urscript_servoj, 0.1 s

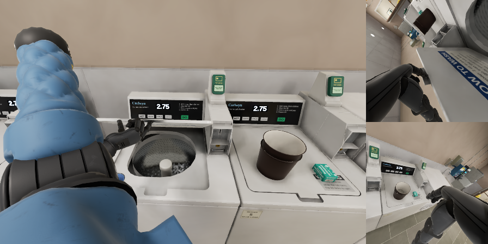R joints 146 4 -86 80 -74 98 -102, 362 57 621, 0 0 -100, 100 0 0, 96, tips 17 -13 122, 29 106 124, 6 107 125, -18 107 121. L joints -8 116 -84 136 106 109 -112, 222 582 301, 55 82 16, -83 56 -4, 71, tips 17 13 122, 29 -105 124, 6 -44 75, -13 -40 67. Torso joints 512. Camera 75 74 636, 49 67 -56, 80 -59 0
servoj([2.5402, 0.0707, -1.4950, 1.4011, -1.2865, 1.7140, -1.7795]) # right
rq_move(0) # right
set_thumb([0.017, -0.013, 0.122]) # right
set_index([0.029, 0.106, 0.124]) # right
set_middle([0.006, 0.107, 0.125]) # right
set_ring([-0.018, 0.107, 0.121]) # right
servoj([-0.1479, 2.0296, -1.4626, 2.3781, 1.8503, 1.9106, -1.9593]) # left
rq_move(66) # left
set_thumb([0.017, 0.013, 0.122]) # left
set_index([0.029, -0.105, 0.124]) # left
set_middle([0.006, -0.044, 0.075]) # left
set_ring([-0.013, -0.040, 0.067]) # left
set_torso([0.512])

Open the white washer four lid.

servoj([2.5398, 0.0697, -1.4954, 1.3996, -1.2870, 1.7135, -1.7799]) # right
servoj([0.0582, 2.1510, -1.4970, 2.3481, 1.9074, 1.7674, -1.8644]) # left
set_thumb([0.017, 0.014, 0.122]) # left
set_index([0.029, -0.104, 0.124]) # left
set_middle([0.006, -0.044, 0.076]) # left
